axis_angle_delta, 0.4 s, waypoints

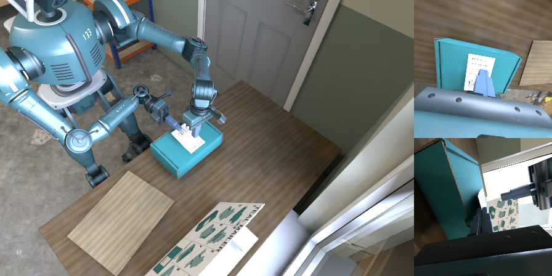R 450 160 91, 98 7 -21, 21 0 98, 0. L 538 164 142, 0 -14 -99, -2 -99 14, 0. Base. Camera 956 -264 986, -37 43 -82, 71 70 5

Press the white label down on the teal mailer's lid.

right position: 0.1 -0.1 -0.5; rotation: -0.42 0.78 0.47 0.1; gripper: 0.0
left position: -0.1 -0.5 -4.1; rotation: -0.99 0.08 0.09 0.1; gripper: 0.0
